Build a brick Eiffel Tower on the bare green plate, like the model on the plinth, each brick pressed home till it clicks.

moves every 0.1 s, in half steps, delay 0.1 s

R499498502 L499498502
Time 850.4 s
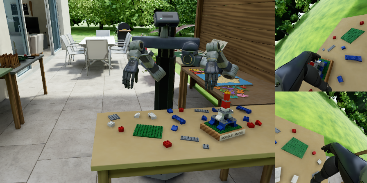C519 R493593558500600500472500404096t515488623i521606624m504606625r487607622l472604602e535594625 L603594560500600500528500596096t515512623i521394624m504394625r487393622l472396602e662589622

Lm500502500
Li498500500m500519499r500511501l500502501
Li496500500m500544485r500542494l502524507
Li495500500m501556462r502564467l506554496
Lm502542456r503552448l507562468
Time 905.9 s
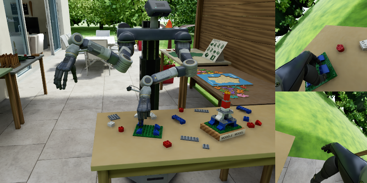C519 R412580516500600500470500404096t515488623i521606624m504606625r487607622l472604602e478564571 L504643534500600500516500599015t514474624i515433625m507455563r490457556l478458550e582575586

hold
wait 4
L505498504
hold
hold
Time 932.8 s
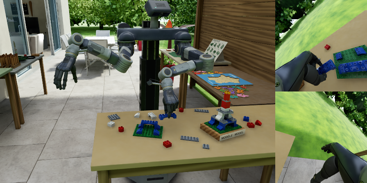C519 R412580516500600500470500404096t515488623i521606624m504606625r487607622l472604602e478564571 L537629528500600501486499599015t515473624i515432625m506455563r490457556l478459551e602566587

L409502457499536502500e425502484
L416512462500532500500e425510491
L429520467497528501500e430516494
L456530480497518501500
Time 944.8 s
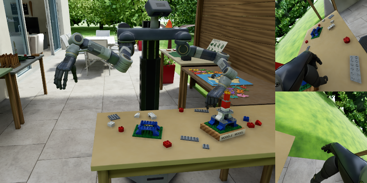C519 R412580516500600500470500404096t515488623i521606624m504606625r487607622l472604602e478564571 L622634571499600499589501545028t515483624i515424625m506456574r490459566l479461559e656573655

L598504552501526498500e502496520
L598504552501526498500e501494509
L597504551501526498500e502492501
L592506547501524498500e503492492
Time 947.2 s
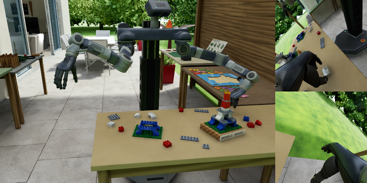C519 R412580516500600500470500404096t515488623i521606624m504606625r487607622l472604602e478564571 L657644588500600500599500514028t515483624i515424625m506456574r490459566l479461559e656575655

L499522502t500489500i500511500
L499514502t500495499i500504499
L497506501t500498500i500502500
L497502501t500499500i500503500
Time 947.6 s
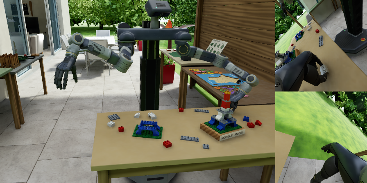C519 R412579516500600500470500404096t515488623i521606624m504606625r487607622l472604602e478564571 L657648588500600500599500514018t515476624i515430625m506456574r490459566l479461559e655577654

Lt500493499i500509499m500500499r500500499l500500499
Lt501488497i501514497m500500497r500500497l501500497
Lt501486496i502514496
Lt501486496i502514496m500500497r500500497l501499497
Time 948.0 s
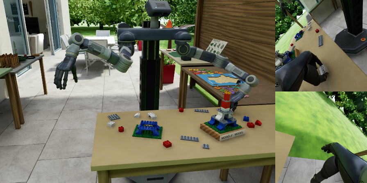C519 R412580516500600500470500404096t515488623i521606624m504606625r487607622l472604602e478564571 L657649588500600500599500514015t515475624i515433625m506456572r490459564l479461558e655577654

Lt501486497m500500497r500500497l501499497
Lm500500497
L499496502m500500497r500500497l500500498
L499480502m500500497r500499497l500500498
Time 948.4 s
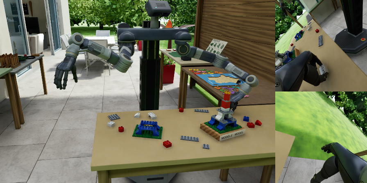C519 R412580516500600500470500404096t515488623i521606624m504606625r487607622l472604602e478564571 L657649588500600500599500514015t515474624i515433625m507456569r490459561l479460555e655577654

L495462502e507478505
L480450503500504500500m500500497r500499497l500499498e509470512
L461448508500508500500
L435464511500514500500
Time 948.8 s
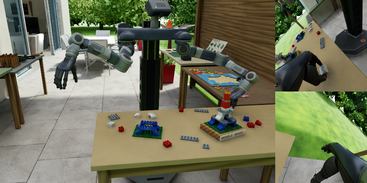C519 R412580516500600500470500404096t515488623i521606624m504606625r487607622l472604602e478564571 L654640588500600500599500511015t515474624i515433625m507456565r490459557l478460552e656572657

L411484513500518500500m500499498r500499499l500499499
L402498514500518500500e498506512
L402500514499518502500e499504504
L402498514499520502500e499504497
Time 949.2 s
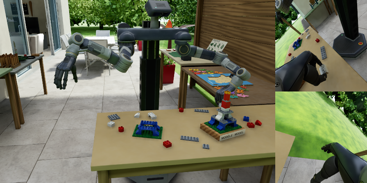C519 R412579516500600500470500404096t515488623i521606624m504606625r487607622l472604602e478564571 L636637591501600500600499499015t515474624i515433625m507455563r490458556l478458551e656573661

L404500515500520500500e499506491
L411504513500518500500e498510487
L423510513499514502500e497512484
L448520509499510502500e495518485
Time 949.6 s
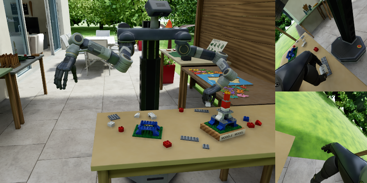C519 R412580516500600500470500404096t515488623i521606624m504606625r487607622l472604602e478564571 L616638594500600500599500485016t515474624i515433625m507455563r490458556l478458551e656574659

L473526505e494518487
L490520503500502500500
L497510501
hold
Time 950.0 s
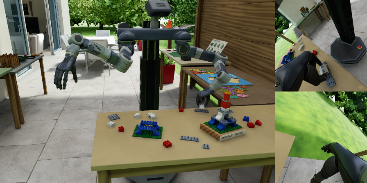C519 R412580516500600500470500404096t515488623i521606624m504606625r487607622l472604602e478564571 L610643594500600500598500481016t515474624i515433625m507455563r490458556l478458551e655577658

L501502503
hold
hold
hold
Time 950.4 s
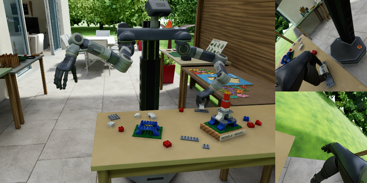C519 R412580516500600500470500404096t515488623i521606624m504606625r487607622l472604602e478564571 L610643595500600500598500481016t515474624i515433625m507455563r490458556l478458551e655577658

hold
L501504498
L499510496500502500500
L499514497
L500512500
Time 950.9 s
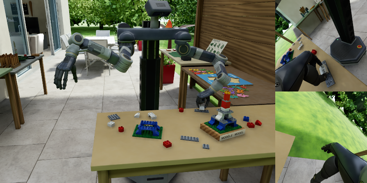C519 R412580516500600500470500404096t515488623i521606624m504606625r487607622l472604602e478564571 L610645594500600500598500480016t515474624i515433625m507455563r490458556l478458551e655578657

L501506503
L502502505
L501504504
L497504501
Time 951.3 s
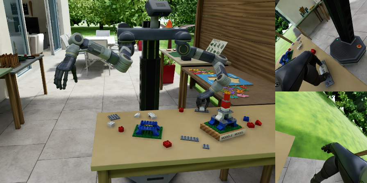C519 R412580516500600500470500404096t515488623i521606624m504606625r487607622l472604602e478564571 L611646594500600500598500480015t515474624i515433625m507455563r490458556l478458551e654579657

Lt500486497r500499500
hold
hold
L500504500t501475492i504523492m500500501l501500501
L502506501t503462484i506535484r500500501
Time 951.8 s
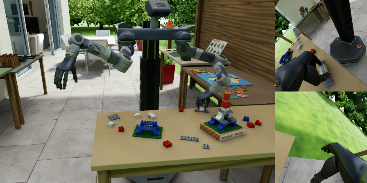C519 R412580516500600500470500404096t515488623i521606624m504606625r487607622l472604602e478564571 L611646594500600500598500480016t515475624i515433625m507455563r490457556l478458551e654579657

L502510501t504459481i507539480r499500500
L502514501
L502518501m500500499l500500499
L501520503i507540480r500500499
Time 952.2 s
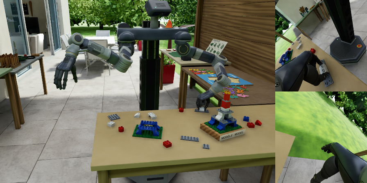C519 R412580516500600500470500404096t515488623i521606624m504606625r487607622l472604602e478564571 L611648594500600500598500481014t515472624i516433625m507455563r490457557l478458552e654580657

L501522503t505461482
L502526501
L502526501
Lt504464484i507537483
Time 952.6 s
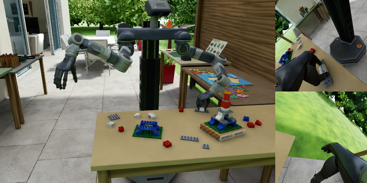C519 R412580517500600500470500404096t515488623i521606624m504606625r487607622l472604602e478564571 L611648594500600500598500480014t515472623i515433625m507455563r490457556l478458551e654580656

L502518501t504469488i506532487
L502512501t503473491i505528490
L500508500t502475492i504525491
L499504502t501483495i502519494
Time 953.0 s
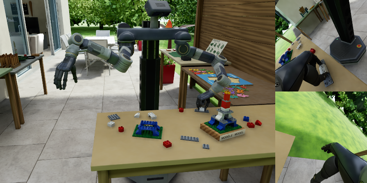C519 R412580516500600500470500404096t515488623i521606624m504606625r487607622l472604602e478564571 L611647594500600500598500480014t516473624i516433625m507455563r490457556l478458551e654580656

Lt501481495i502520494
Lt502479494
Lt502475492i504524492
Lt503472490i504527489
L499500502i504527490e502494494
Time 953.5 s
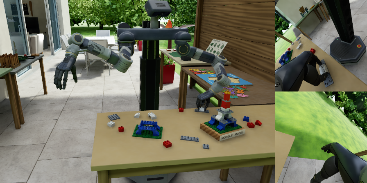C519 R412580516500600500470500404096t515488623i521606624m504606625r487607622l472604602e478564571 L611647594500600500598500480015t515474624i515433625m507455563r490457556l478458551e654580657

L500482500t502476493i504524492e505486498
L498460499500498500500t502479494i503521494e507480498
L484442490500492500500t502481495i503519495e508476496
L466438475500484500500t502482495i503518495e505480485
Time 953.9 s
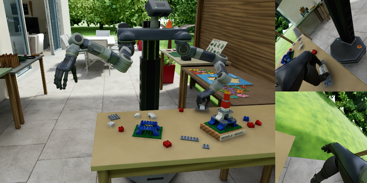C519 R412579516500600500470500404096t515488623i521606624m504606625r487607622l472604602e478564571 L610640593500600500599500483015t515474624i515433625m507455562r490457556l478458551e655576657

L447454458500474500500t502483496i503517495e502490471
L434474447500466500500t502484496i503516495e499500461
L429484443500464500500i502515495e495504454
L429486443497462501500t501485496e493500453
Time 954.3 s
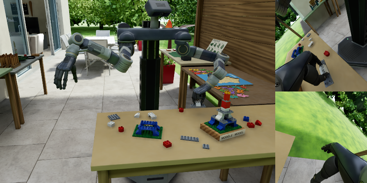C519 R412580516500600500470500404096t515488623i521606624m504606625r487607622l472604602e478564571 L598633584500600501600500502015t515474624i515433625m507455562r490457556l478458551e655575651

L427486442497462501500i502514496
L426486444500462500500
L427486442500462500500
L429486443497462501500e482484432
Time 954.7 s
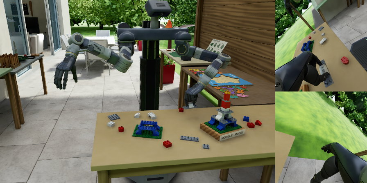C519 R412579516500600500470500404096t515488623i521606624m504606625r487607622l472604602e478564571 L580630569500600501594499534015t515474624i515433625m507455562r490457556l478458551e653573636

L429486443497462501500e478476429
L429488443498462499500
L429488443498462499500
L429486443498462499500
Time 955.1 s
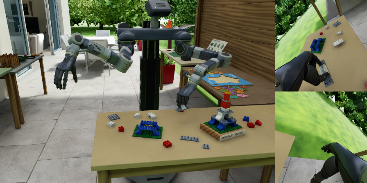C519 R412580516500600500470500404096t515488623i521606624m504606625r487607622l472604602e478564571 L567628558500600501583500556015t515474624i515433625m507455562r490457556l478458551e648569624

L429484441498462499500
L429486443499462502500e440484424
L429486443499462502500
L429486443498462499500
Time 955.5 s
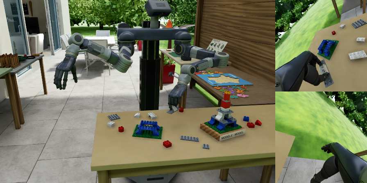C519 R412580516500600500470500404096t515488623i521606624m504606625r487607622l472604602e478564571 L549624543500600501562500579015t515474624i515433625m507455562r490457556l478458551e633565603

L429488443498462499500
L429492443500462500500
L431496444500462500500e402494447
L432502446498462499500e401496457
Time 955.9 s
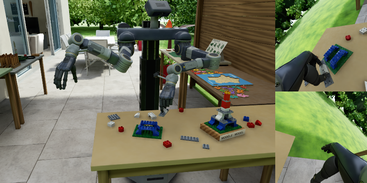C519 R412580516500600500470500404096t515488623i521606624m504606625r487607622l472604602e478564571 L533623531500600501537499593015t515474624i515433625m507455562r490457556l478458551e613564590

L437512450497464501500e403506468
L447526458497470501500e411512477
L471538475498484499500
L494542494500494500500
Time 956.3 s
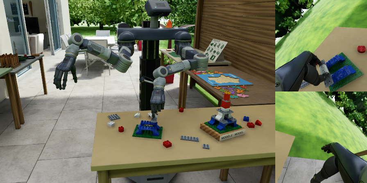C519 R412580516500600500470500404096t515488623i521606624m504606625r487607622l472604602e478564571 L521627522500600500518500598015t515474624i515433625m507455562r490457556l478458551e598565585

L504528501
L503512503
L503504503
L501502503
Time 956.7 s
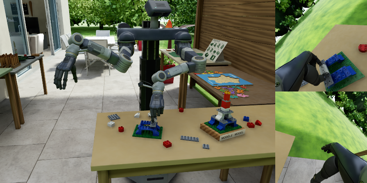C519 R412580516500600500471500404096t515488623i521606624m504606625r487607622l472604602e478564571 L521632521500600500517500599015t515474624i515433625m507455562r490457556l478458551e595569585

L501500503
hold
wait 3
L503498503
L505498504
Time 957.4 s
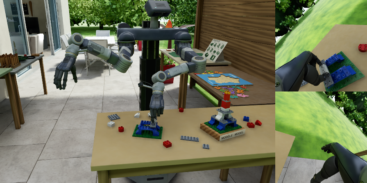C519 R412580516500600500470500404096t515488623i521606624m504606625r487607622l472604602e478564571 L521632522500600500517500599015t515474624i515433625m507455562r490457556l478458551e595569586

hold
hold
hold
L503504499500502500500
L506510496
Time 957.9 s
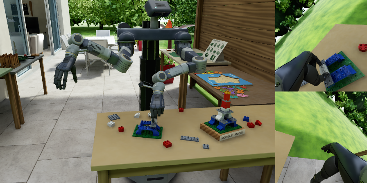C519 R412580516500600500470500404096t515488623i521606624m504606625r487607622l472604602e478564571 L522632522500600500517500599015t515474624i515433625m507455562r490457556l478458551e596569586

L505512498
L502510501
L501506504
L497502508
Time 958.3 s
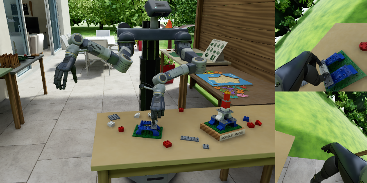C519 R412580516500600500470500404096t515488623i521606624m504606625r487607622l472604602e478564571 L522635521500600500518500598015t515474624i515433625m507455562r490457556l478458551e595570586

L497500508
L497500508
L501500503
L504500499
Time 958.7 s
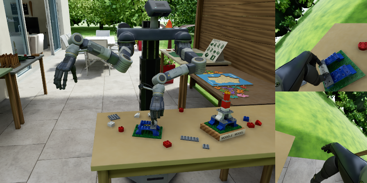C519 R412580516500600500470500404096t515488623i521606624m504606625r487607622l472604602e478564571 L521635522500600500518500598015t515474624i515433625m507455562r490457556l478458551e595571586

L505502498
L504504499
L504504501
hold
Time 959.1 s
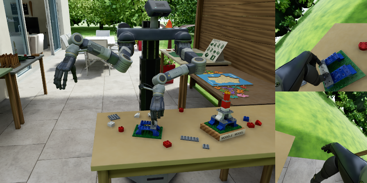C519 R412580516500600500470500404096t515488623i521606624m504606625r487607622l472604602e478564571 L522635521500600500518500598016t515474624i515433625m507455562r490457556l478458551e595571586

hold
L504500501t501493499i501507499
Lt500499500i500501500
L503498503t500502500i500499500
L503496503t500502500i500497500
L504496501t500504500i500496500
hold
L503506503m500500501r500500501l500500501e498498499
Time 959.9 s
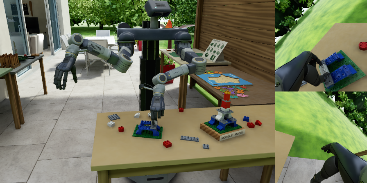C519 R412580516500600500470500404096t515488623i521606624m504606625r487607622l472604602e478564571 L522635521500600500518500598021t515478624i515429626m507455562r490457556l478458551e596571586

L503518503i500499500m500501505r500502504l500501504
L501522503496500501500i500499500m500501506r500501503l500501503
L502526505494500500500m500500506
L504532508491500501500m500500504r500500502l500500502
